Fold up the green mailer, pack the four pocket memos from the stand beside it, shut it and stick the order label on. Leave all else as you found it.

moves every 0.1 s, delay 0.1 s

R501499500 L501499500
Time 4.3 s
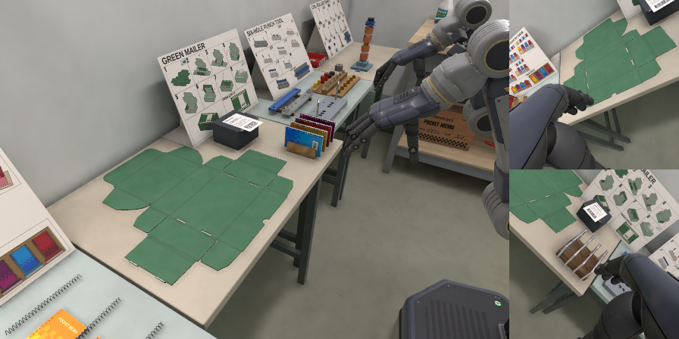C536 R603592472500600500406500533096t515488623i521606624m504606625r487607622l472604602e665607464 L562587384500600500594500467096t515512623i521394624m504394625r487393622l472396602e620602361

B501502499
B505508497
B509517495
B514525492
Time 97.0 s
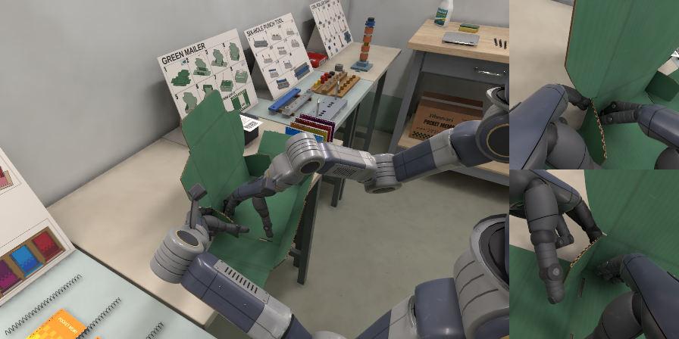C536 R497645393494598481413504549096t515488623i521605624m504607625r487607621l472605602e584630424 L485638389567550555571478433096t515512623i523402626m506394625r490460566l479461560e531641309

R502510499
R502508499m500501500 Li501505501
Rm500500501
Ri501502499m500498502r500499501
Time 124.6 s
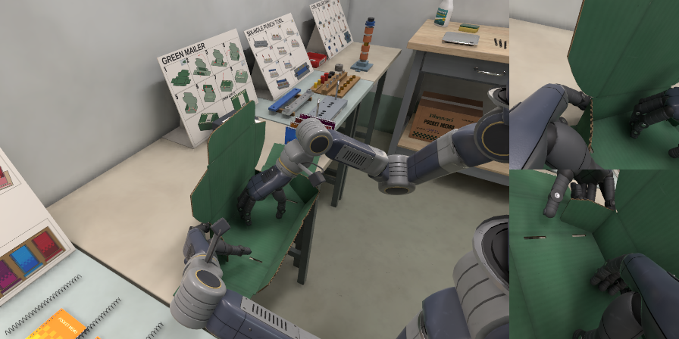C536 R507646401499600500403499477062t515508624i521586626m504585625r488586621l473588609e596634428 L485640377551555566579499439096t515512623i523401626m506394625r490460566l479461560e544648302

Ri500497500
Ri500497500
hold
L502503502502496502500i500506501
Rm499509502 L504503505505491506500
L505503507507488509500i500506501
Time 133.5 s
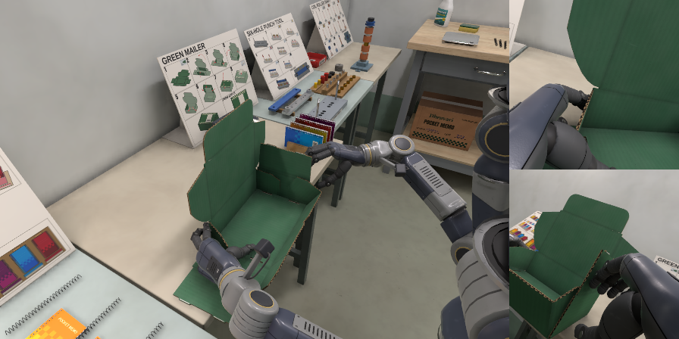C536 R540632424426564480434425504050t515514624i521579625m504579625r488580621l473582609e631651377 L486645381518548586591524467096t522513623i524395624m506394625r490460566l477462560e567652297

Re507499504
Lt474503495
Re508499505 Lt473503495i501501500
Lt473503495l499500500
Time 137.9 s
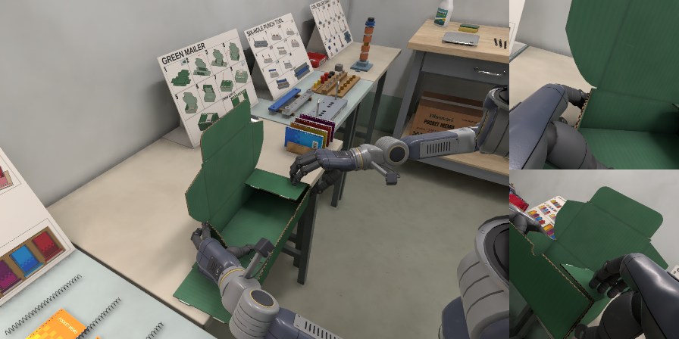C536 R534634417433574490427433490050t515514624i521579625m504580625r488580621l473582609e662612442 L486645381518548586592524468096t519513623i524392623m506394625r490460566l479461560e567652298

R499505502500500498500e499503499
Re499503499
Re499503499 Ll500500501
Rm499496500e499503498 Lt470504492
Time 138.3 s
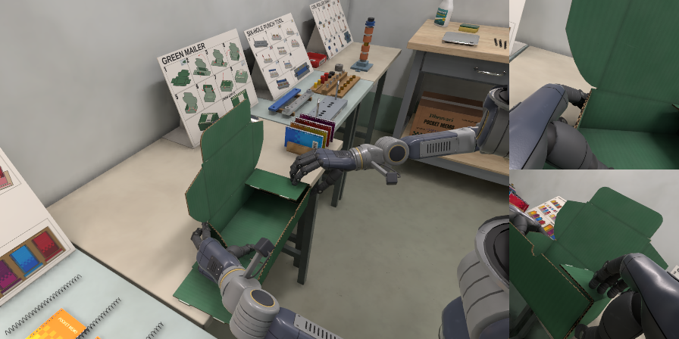C536 R534634417433574490427433490050t515514624i521579625m504580626r488580621l473582609e662612442 L486645381518547586592523468096t519513623i524392623m506394625r490460566l479461559e567652298

Re499503498 Li502499499
Rm499496499e500506496
Re501515489 Lt471504492
Ri500499500e502526479 Li502499499
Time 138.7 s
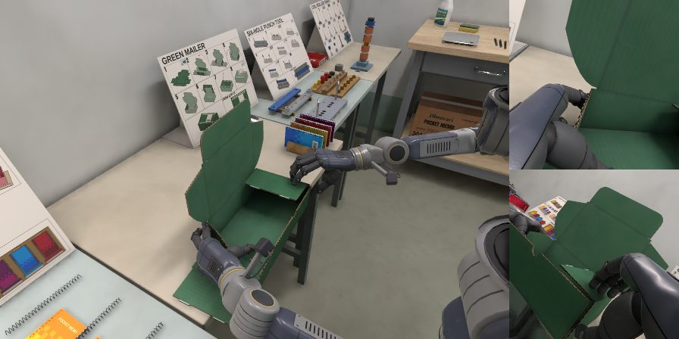C536 R534634417433574490427433489050t515514624i521579625m504580625r488580621l473582609e662612441 L486645381518547586592523468096t519513623i524392623m506394625r490460566l479461560e567652298

Re501532472
Rm500496500e499534468 Lt472504493
R499505502i499500500e496534466 Lt473504493i502500499
Re493533465 Ll500500499
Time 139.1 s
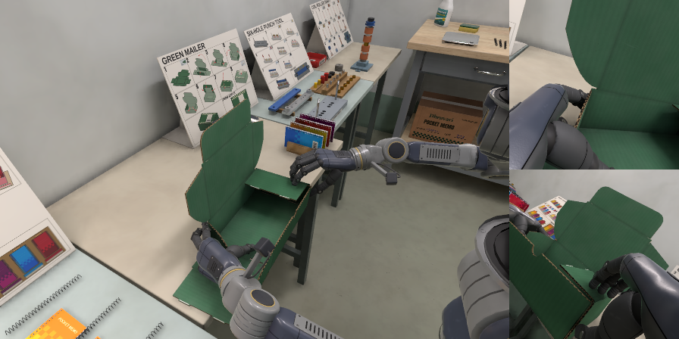C536 R534635417433574490427433490050t515514624i521579625m504580625r488580621l473582609e663624430 L486645381518547586592523468096t519513623i524392623m506394625r490460566l479461560e567652297

Re490531464 Lt474504493
Re486529463
Ri501500500e484526463 Lt475505494
R499504502e481524464 Lt473504494i501499499
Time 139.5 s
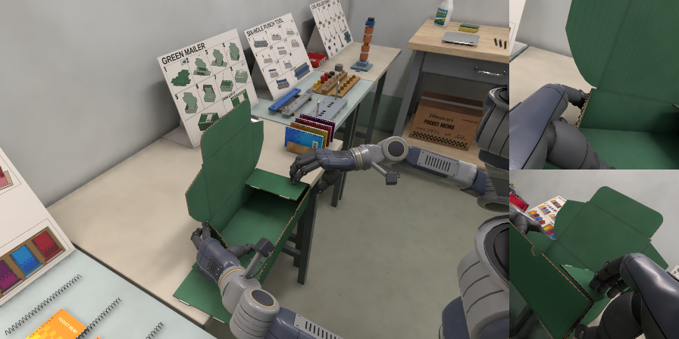C536 R534635417433574490427433490050t515514624i520579625m504580625r488580621l473582609e659637415 L486645381518547586592524468096t520513623i524392623m506394625r490460566l479461559e567652297

Re479521464
Re477518465 Lt475504494i501499499
Re476515467 Ll500501501
Re477512471 Lt474504494
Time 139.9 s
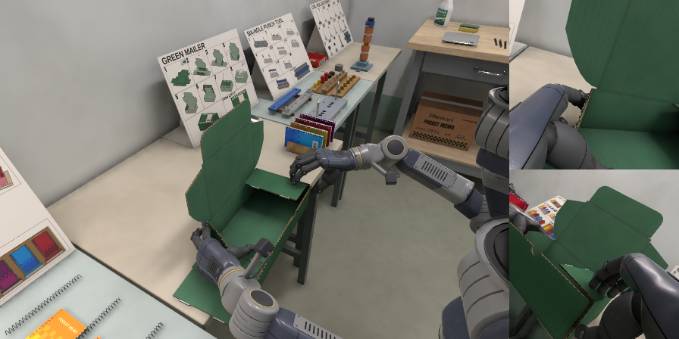C536 R534635418434574490427433490050t515514624i521579625m504580625r488580621l473582609e650646400 L486645381518548586592524468096t520513623i524392623m506394625r490460566l479461559e567652298

R499504501500500499500e478509475 Li501499499
Re480507478
Rm500496500e482505482 Li501499499
Re484504486 Li501499499l500499500
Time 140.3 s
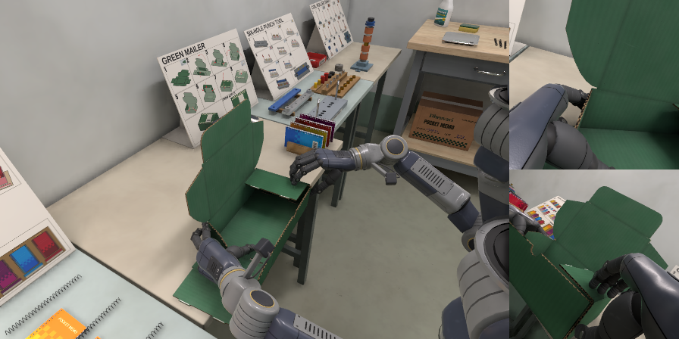C536 R533635418433574490427433490050t515514624i521579625m504579625r488580621l473582609e642650389 L486645381518548586592524468096t520513623i524392623m506394625r490460566l479462560e567652297

Re486503489 Li501499499
Li501499499
Re490501493 Li501499499
Li501499499
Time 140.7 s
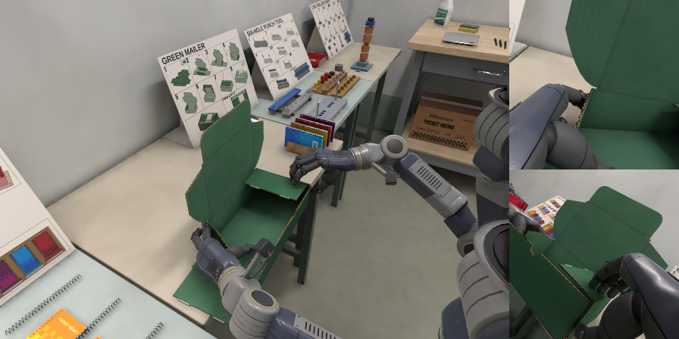C536 R534635418433574490427433490050t515514624i521579625m504580625r488580621l473582609e637651385 L486645381518548586592524468096t520513623i524392623m506394625r490460566l479461560e567652298

Re491501494 Li501499499
Li501499499l499500500
Re492500496 Li501499499
R499504501m499496499 Li501499499
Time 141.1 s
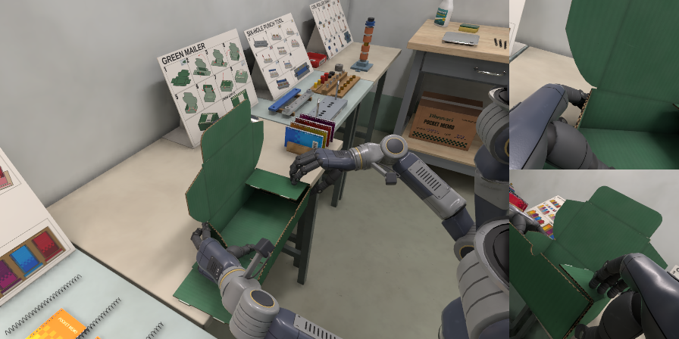C536 R534635418433574490427433490050t515514624i521579625m504579625r488580621l473582609e634651382 L486645381518548586592524468096t520513623i524392623m506394625r490460566l479461560e567652297

Li501499499
Re493500497 Li501499499
Li501499499
R499504502500498499500m500496500 Li501499499
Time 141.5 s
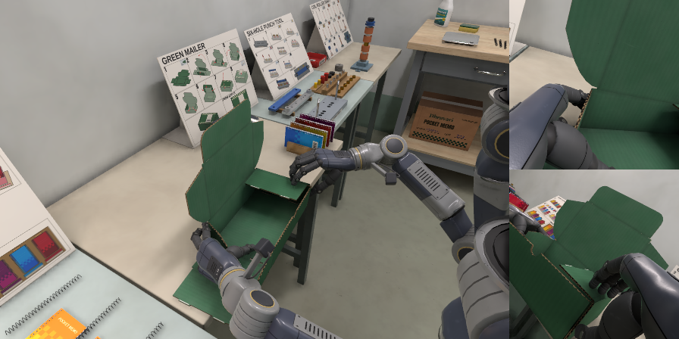C536 R533635418433574490427433490050t515514624i521579625m504579625r488580621l473582609e632651380 L486645381518547586592524468096t520513623i524392623m506394625r490460566l478461560e567652297

R497506501499493502500 Li501499499
R496507502498488504500 Li501499499l501500500
R495508503497485505500 Li501499499
R494509502497483504500m501497501 Li501499499
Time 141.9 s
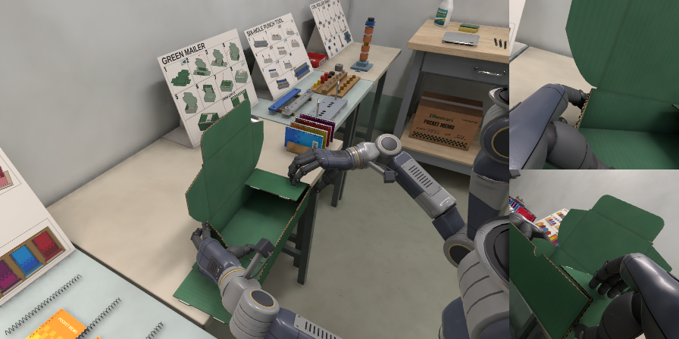C536 R533635418431570481432428483050t515514624i521579625m503579624r488580621l473582609e628652382 L486645381518548586592524468096t520513623i524392623m506394625r490460566l479461560e567652298

R494508502499483500500i499500500e475500522
R494507500500483497500
R494506500502483494500
R494506499504483492500
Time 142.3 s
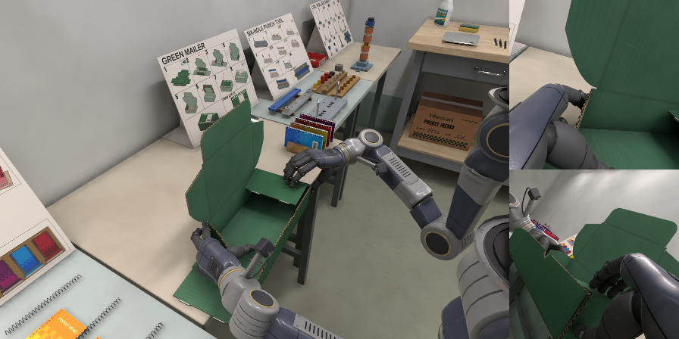C536 R530637418437568463440427468051t515514624i520579625m504581626r488581621l473582609e618652390 L486645381518548586592524468096t520513623i524392623m506394625r490460566l479461560e567652297

R494505499505485490500i501500500r500499500 Ll499500500
R494504498506486490500m500495500 Lt474504494
R494504498507486490500m500495500r500498501
R494504498508487489500
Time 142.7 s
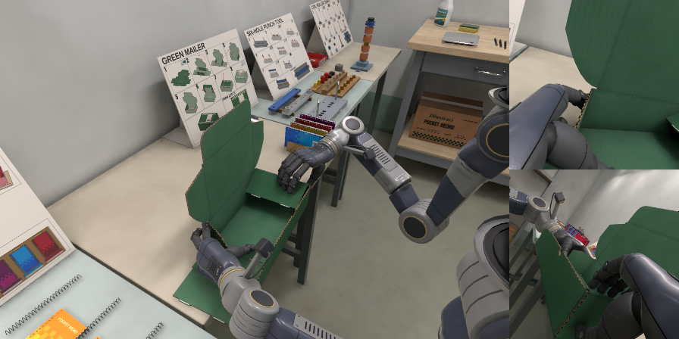C536 R528638417455578457440438450051t515514624i521579625m504579626r488581621l473582609e608649401 L486645381518548586592524468096t520513623i524392624m506394625r490460566l479461559e567652297

R494505499508487490500t500501500r500498500
R494506499508486492500e483488522 Ll500500501
R494507499509486494500m500498499e485488521 Lt474503494
R494507500509487495500e488488518 Li502498499
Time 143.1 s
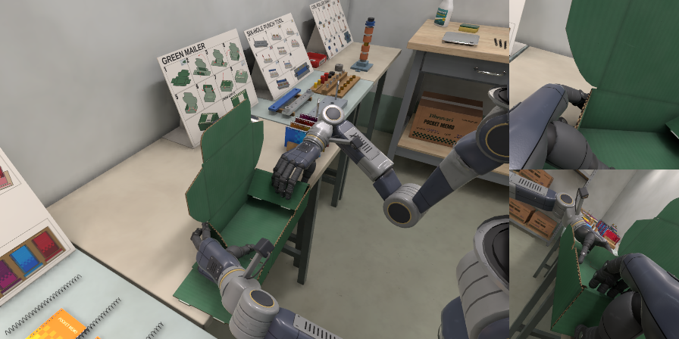C536 R526640416474588460445452432050t515513624i521579625m504577626r488579622l473582609e599645410 L486645381518548586592524468096t520513623i524392624m506394625r490460566l479461560e567652297

R497505500506492497500t500502500e493492512
Rm500499500r500501500 Lt475504495
Rm499500500 Lt477504495
Lt476504495i501498499
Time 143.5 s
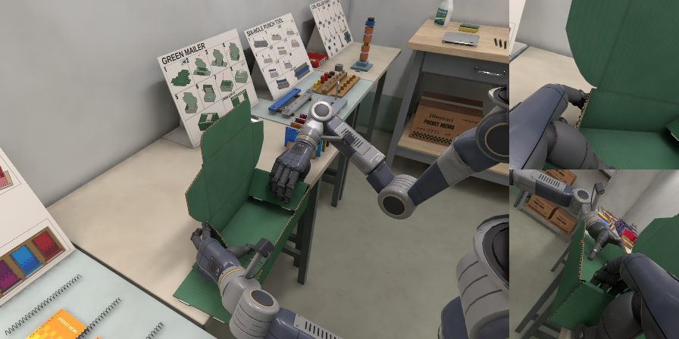C536 R525642416480591464450459424049t515514624i521579625m504577625r488579621l473582609e597642415 L486645381518548586592524468096t520513623i525392623m506394625r490460566l479461560e567652297

R500501501501499499500t500501500i500495500r500495500l500494500 Lt475504495
R497502502507498496500m500500501e497495509
R494503504512497494500i500495500m500500501r499500500l500495500e496491516 Lt474503495
R494503506514497494500t500507500i500498500m501499500r500499500e496489518 Lt473503494i500499499
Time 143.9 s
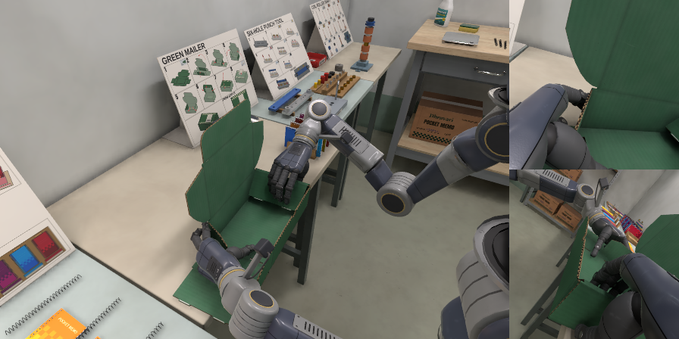C536 R525643417485594470450466420048t515514624i521576625m504578625r488577622l473576609e596641417 L486645381518548586591524467096t520513623i525392623m506394625r490460566l479461560e567652297

R494503506515497494500t501519497i499492499m501496499r500498500e496488518 Li500499499
R494503505515498493500t502528493i499486497m500493498r500496499e495487519 Lt472503494
R494503505515498493500t502524493i499486497m500493498r500496499e494486517 Lt471502494
R493502504515497494500t500520494i500486497m500491499r500497500l500496500e491486513 Lt472502494l500500499
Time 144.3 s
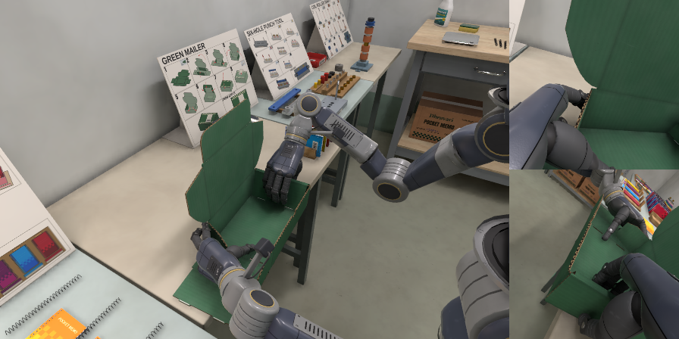C536 R523645420496600491451490413027t517529622i521569624m504573624r487574621l473575609e594636425 L486645381518548586592524468096t520513623i524392623m506394625r490460566l479461560e567652297

R493502502513497495500t499513497i500490498m500494500l500493500
R495502502508498497500t497508498i500492499m500496500
Rt496504499i499495500m500499500r500499500
Rt496501499i499497500m500500501 Lt472503493i502500499
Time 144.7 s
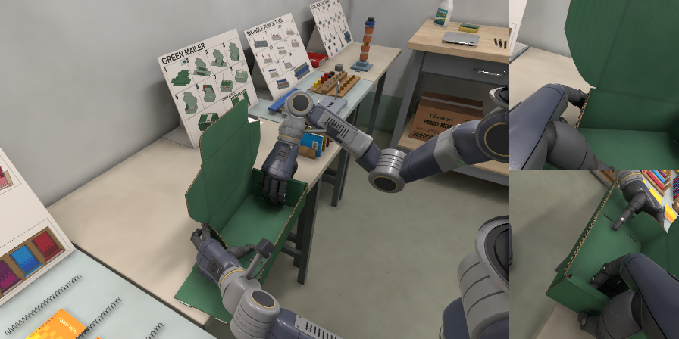C536 R521644421503600506454506411024t518530623i522568624m504570624r487572621l473569609e591631429 L486645381517547586592524469096t520512623i523391623m506394625r490460566l479461559e568652297

Rt496499500i499498500m500501501
Rt497501500i499496499
R500502502t500510497i499491498m500496499r500498500 Lt471503493i503500499
R501501503t502521493i499486496m500493498r500497500 Lt472503494
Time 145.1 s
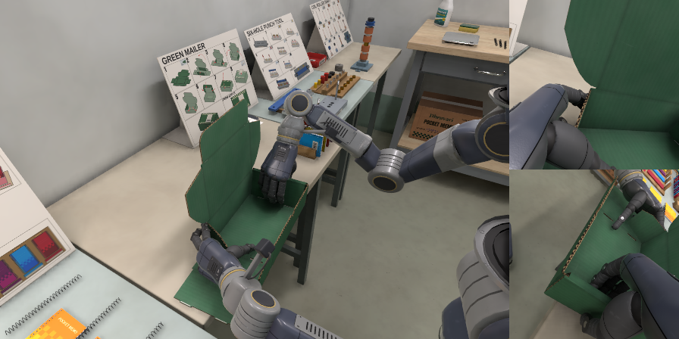C536 R521645422503600506454506411027t514529623i521570625m504571625r487572621l473569609e591631429 L486645381517547587592524469096t520513623i523392623m506394625r490460566l479461559e568652297

Rt503521492i499485496 Lt473504494l500501500
R501501503t503521493i499483496m500491498r500497499l500497500
R501500503499500500500r500496499 Lt476504495i502500500l500500501
R501500504m500491497 Lt475504494
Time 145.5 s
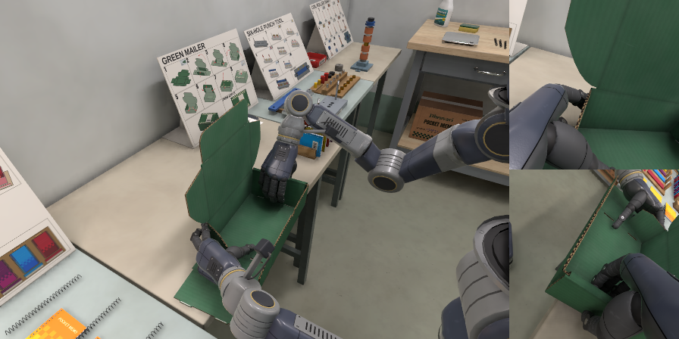C536 R521645422503600506455506411021t515532622i521568625m504569625r487569621l473567609e591631429 L486645381517547586592524469096t521513623i524392623m506394625r490460566l479462559e568652297

Rt503521492i500482495m500490497 Ll499500501
R501500503500501501500t503520492m500491497r500498500l500497500e503499504 Lt474504494
Lt476505494i502501500
Rt503518493i499486496m500493498r500499500l500497500 Lt477505495l499500500
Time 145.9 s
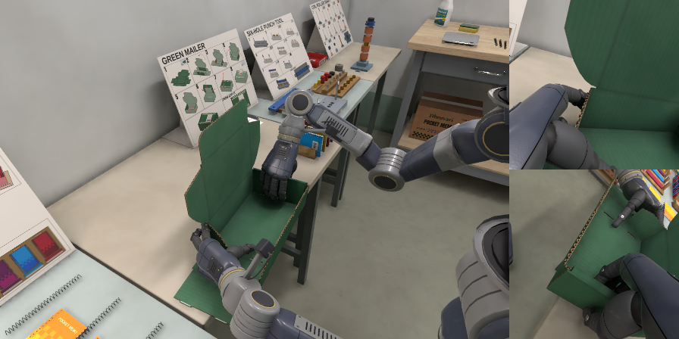C536 R521645423502600505454506411010t515538621i522562624m504564623r487566621l473564609e591631430 L486645381517547586592524469096t521513623i524392623m506394625r490460566l478462560e568652297

Rm500496500r500498500l500497500 Lt478506495
Rt501516494
Rt501517493i499489496m500496499l500498500 Lt475505494i501501500
Rt501518493i499488496m500495499r500498500l500498500 Lt476505495
Lt475505495
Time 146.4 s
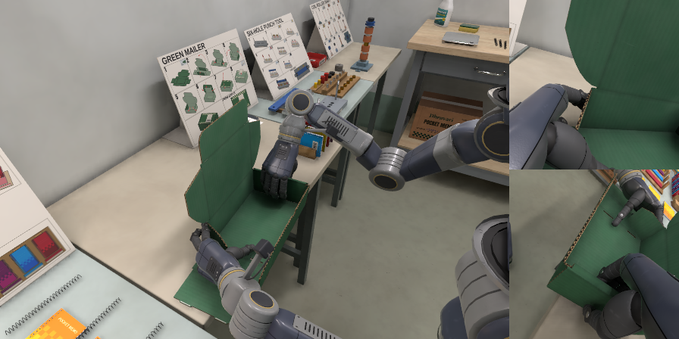C536 R521645424502600505454506412005t516540621i522559624m504560623r487564621l473561609e592631430 L486645381517547586592524468096t521513623i525392624m506394625r490460566l478462560e567652297

R500499499m500494498l500498500 Lt474504494
R500499500499500500500t502520492i499487496r500498500l500498500
R500499500498500501500m501493498
Li500500499
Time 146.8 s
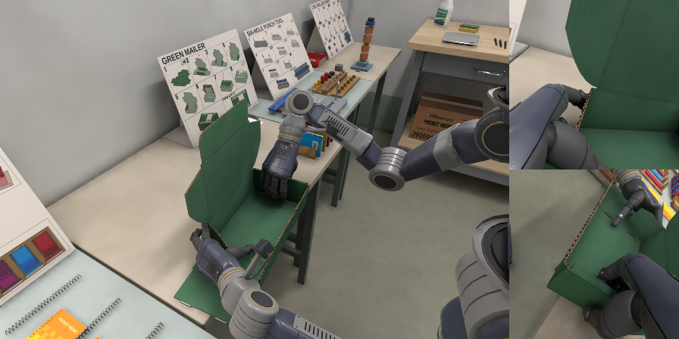C536 R521645424502600504454505411004t516539622i522558625m504559624r487561621l472559609e592631430 L486645381517547586592524468096t521514623i524393624m506394625r490460566l478462560e567652297

R500500500t501521491i498486494m501492497r500498500l501498499 Lt476503495
Lt474503495
hold
R500500500500500500500 Lt477504495l499500499
Lt475503495
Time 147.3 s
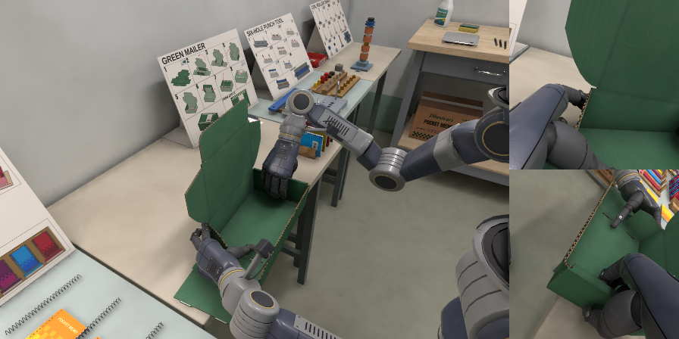C536 R521645424501600503454504411004t516539622i520558625m505559624r487560621l473559609e592631430 L486645381517547586592524468096t521513623i524392624m506394625r490460566l478462560e568652297

Lt474503495
Ri500486495m500492496r500498500l500499500
hold
Rt501515494i500490496m500494497r500499500 Lt473503495l500500501
R499501501t500505499i499497499m500498500l501500500
R498502501t500499500i499501500m500501500r500501500l500501500
R498503501t500498500i499502500m500503500r500503500l500502500 Lt472502494
R498504501t499497500i500503500m500504500r500504500l500504500 Lt471502494
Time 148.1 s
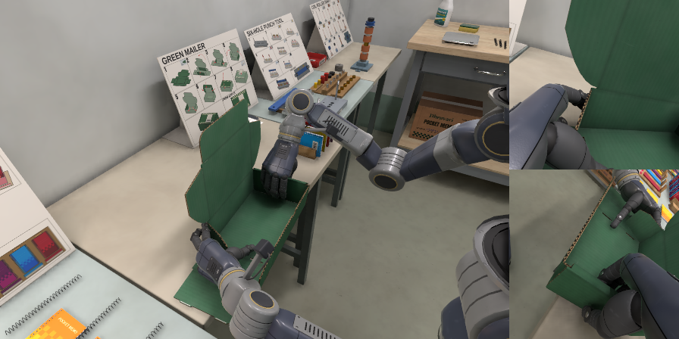C536 R521645424501600503454504411006t516538623i521559625m504559625r487560621l473559609e592631430 L486645381518547586592524468096t521513623i524392623m506394625r490460566l477462560e567652297

R498503500t499495500i500504500m500505500r500505500l500506500 Lt470501494
R498497500t499492501i500507500m500506501r500505500l500508500
R499477500t500493501i500505500m500504501e495487512
R500459500t500495501e495476523 Li502500500
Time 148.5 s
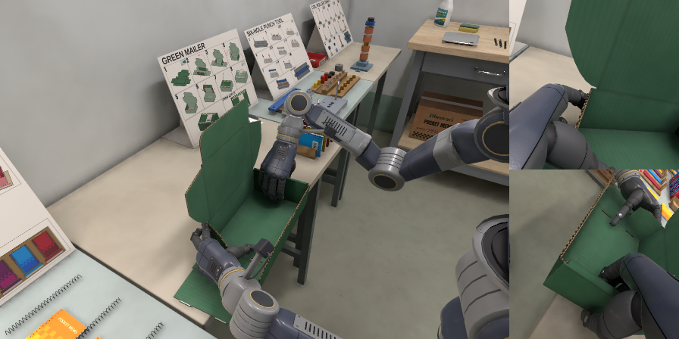C536 R520645424501600503454504411017t515532623i520564625m504565625r487565621l473566609e591630430 L486645381518547586592524468096t520513623i524392623m506394625r490460566l477462560e567652297

R502458500i501501500r500501500e497472526 Lt471501494
R503467502t500498500e500475523
R502479507e503479519
R501490510l499501500e505484515 Lt472502494
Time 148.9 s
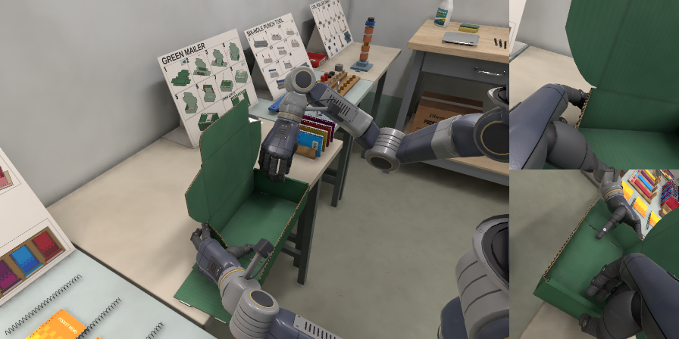C536 R521629424501600504454504411025t515527624i521567625m504567625r487568621l473569609e590620440 L486645381518547586592524468096t520513623i524392623m506394625r490460566l477462560e567652297

R500500510e505490510
R499507508e505496506 Li501501500
R499511504e505500503
R500513501e506502502 Lt473502494
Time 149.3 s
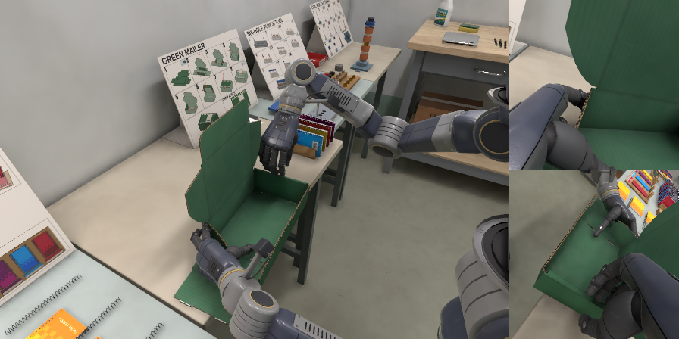C536 R521628428501600503454504411026t515526624i521567625m504567625r487568621l472570609e593615445 L486645381518547586592523468096t520513623i524392623m506394625r490460566l477462560e567652297

R500516500
R501520501 Lt474502494
R501519502i500503502m500503501 Lt475503495
Ri500505503m500505502 Lt476504495l500501499
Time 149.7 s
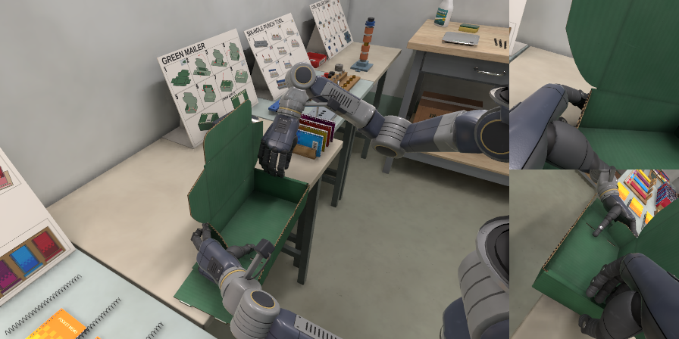C536 R520629428499600502454501411022t515526624i521564623m504564624r487568621l472570609e594615445 L486645381518547586592524468096t520512623i524393624m506394625r490460566l477462560e567652297

Ri499506503m500506502
Ri500508504m500507503 Lt474504494
R501516504t500498501i500511504m499509503r500502500l500502500
R501508504i500512504m499509503 Lt473505494
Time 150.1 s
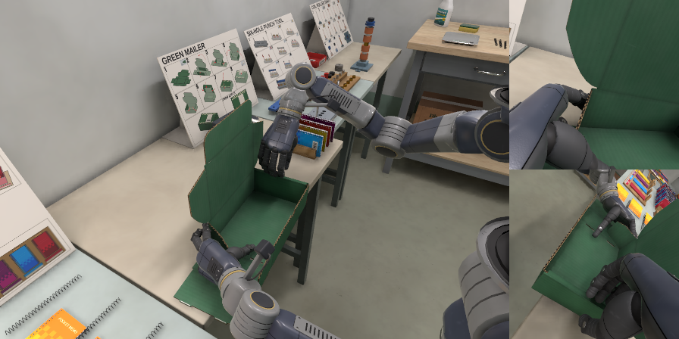C536 R520629428499600501454501411022t515526624i521563623m504565624r487568621l472570609e594615445 L486645381518547586592524468096t521512623i524393624m506394625r490460566l477462559e567652297

R501500502t500498500i500513503m499508502 Lt474505494l500500501
R500493495502504499500i500512502m500503501
R499487486501508500500i500508501m501497499 Li500499499l500499501
R499484478501513500500i500496499m501496499 Lt473504494
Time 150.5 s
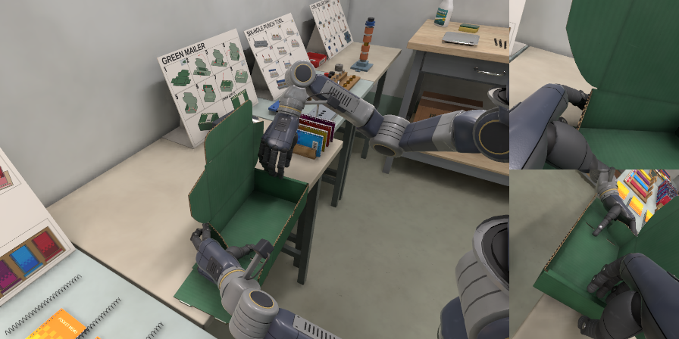C536 R520628428501600502452503412035t515524624i521575627m503574627r487570621l472572609e594615446 L486645381518547586592524468096t521513623i524394624m506394625r490460566l477462560e567652297

R497486473500516500500i500493498m500496499 Li500497498
R495492474500518501500
R494498477500519501500 Lt473504494i501496498
R494504480499518501500e502508495
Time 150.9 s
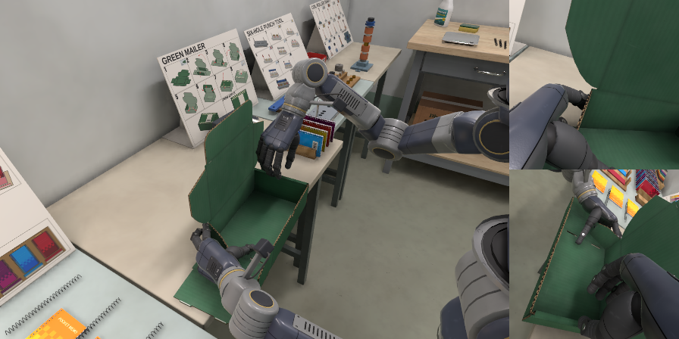C536 R519622418501600502433503426031t515524624i521570626m504570626r487570621l472572609e593617444 L486645381518547586592524468096t521513623i524394624m506394625r490460566l477462560e567652297

R493509483499518501500 Li501496498
R492514486500519500500 Lt472504493
R492518488500518500500 Li501496498
R492522491499518501500 Ll500500499
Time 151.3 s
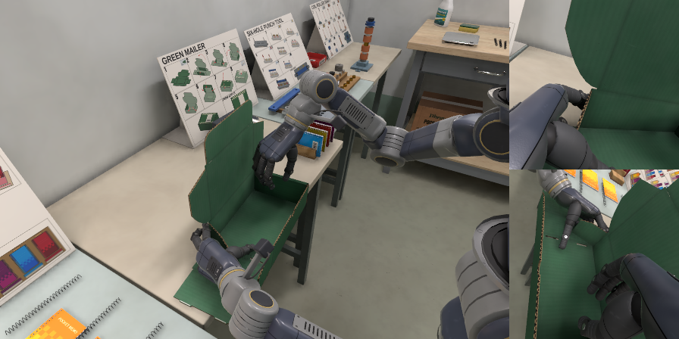C536 R515626410501600501415502448030t515524624i521570625m504569626r487570621l472572609e593621441 L486645381518547586592524467096t520513623i524393624m506394625r490460566l477462560e567652297

R492526493499518501500 Lt473505493
R493529496500518501500 Lt475506494
R494531498500517501500 L502510502t475506493
R497527499500512501500 L501504503i501496498
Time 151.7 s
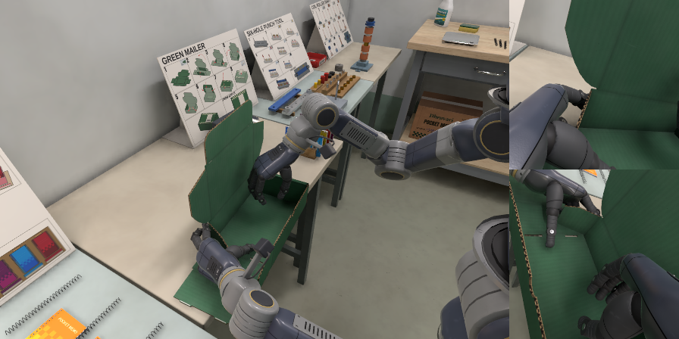C536 R512637407501600500404501473030t515524624i521570625m504569626r487570621l472572609e596629435 L486645381518547586592524468096t520513623i524393624m506394625r490460566l477462559e567652297

R499522500500506500500 L500497503t473505493
R500518500501503500500 L499493501t475505493l501500500
R500515499 L497491497
R501511499 L493493488t486502496l502500500
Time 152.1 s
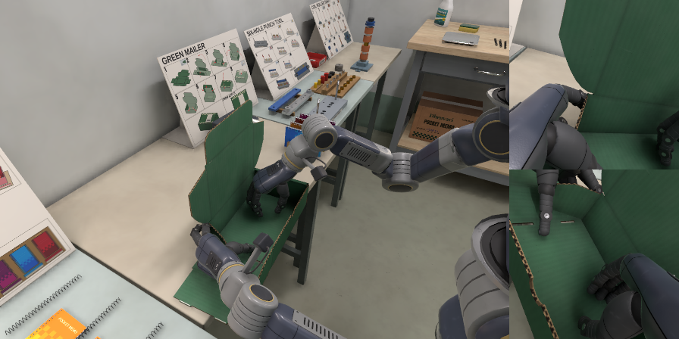C536 R511646407500600500401500485030t515524624i521569625m504569625r487570621l472572609e600634430 L486642382518548586591524467096t509517620i524392623m506394625r490460566l477462559e566652298

L487496478t493501498
Rt501502500i500499500 L482496468t502499501i500498499
Rt501506499i500497499m500499499 L482495464t505497502i500501500
Rt501508499i500496500 L489493471498500501500t513495505
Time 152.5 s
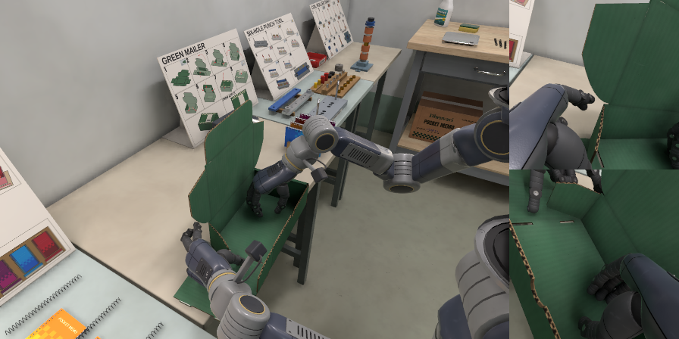C536 R510646407499600501401499486030t514523624i521569625m504568625r487570621l472572609e600634430 L481640373518549585591526467096t497519617i524393624m506394625r490460566l479461559e563652299

Rm500499500 L497490479496499502500t514495505
Rt501509499i500496500 L506484481491498503500t511496503i500497499
R502511500 L511479479486497503500t506498501
Rt501508499 L513476477484496504500i500497499
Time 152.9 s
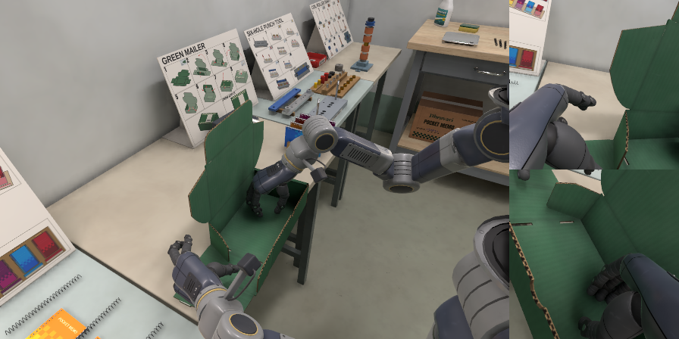C536 R510646407499600500401499486029t514524624i520568625m504567625r487570621l472572609e600634430 L479635362515555582590526466096t512513622i524397625m506394625r490460566l479461559e561652299

Rt501505500i500498500 L514476476484496504500
Rt501504500i500499500m500501500 L514476477484496504500
Rt501503500 L513479479485496504500
Rt501502500 L507487488491498502500
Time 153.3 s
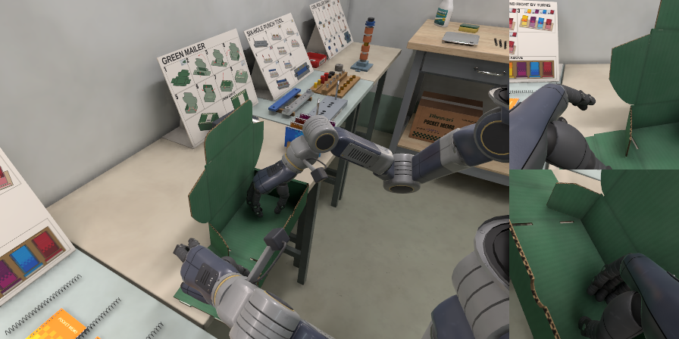C536 R510646407499600500401499486029t514524624i520568625m504567625r487570621l472572609e600635430 L484625351506574567591524466096t515512623i524395625m506394625r490460566l479461559e557651299

Ri501500500m500501500 L502496497
Rt501501500
hold
Rt500502500 L500500500500500500500
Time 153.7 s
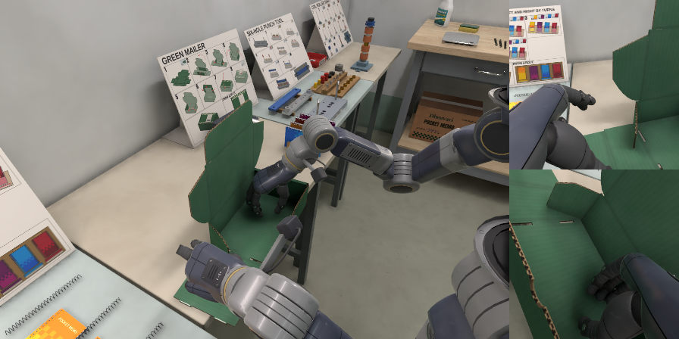C536 R510646407499600500401500486030t515524624i521568625m504569625r487570621l472572609e600634430 L486622348503579561591523466096t515512623i524395625m506394625r490460566l479461559e554651299

Rt500504500i500499500m500499500
Rt500505500i500498500
Li499499500r500501505l500500502
L500500501i498499500m499500500r499497528l501502515
Li498499500m498500500r496471551l499487540
Lr495445547l494453545
Li499499500r498445526l490435525
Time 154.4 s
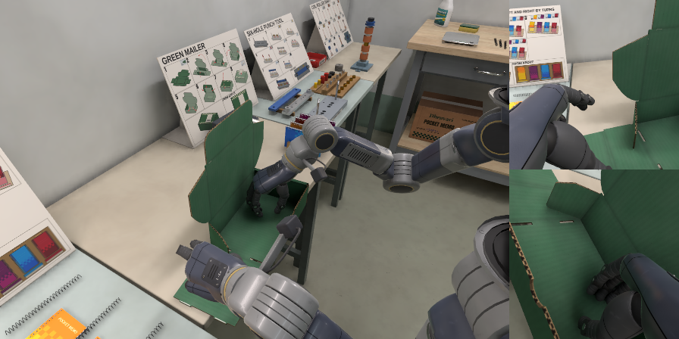C536 R510646407500600500401500486029t515524624i521568625m504568625r487570621l472572609e600634430 L486622348503579561591523466096t515512623i522395624m505394625r489456597l480463579e554651299

Lr501465505l494453504
Lr502482498l499478494
Lt500496502i500501501r501493498l501498499
Rt500503500i500499500 L501503501499500500500t500488502i500509501m500509500r500507499l501509504
